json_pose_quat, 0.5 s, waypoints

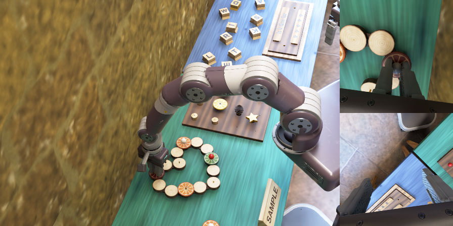R 312 -270 279, 0 0 -100, 0 100 0, 94. L 367 495 41, -1 0 -100, 91 41 -1, 18. Base. Camera -465 890 1376, 57 -33 -75, -56 -83 -7
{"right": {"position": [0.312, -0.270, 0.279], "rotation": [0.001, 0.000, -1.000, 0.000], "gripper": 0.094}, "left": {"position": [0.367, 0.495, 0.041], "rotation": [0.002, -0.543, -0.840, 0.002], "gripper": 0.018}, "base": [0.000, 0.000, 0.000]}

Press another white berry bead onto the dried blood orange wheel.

{"right": {"position": [0.313, -0.270, 0.278]}, "left": {"position": [0.367, 0.495, 0.030], "rotation": [0.002, -0.543, -0.840, 0.006], "gripper": 0.030}}
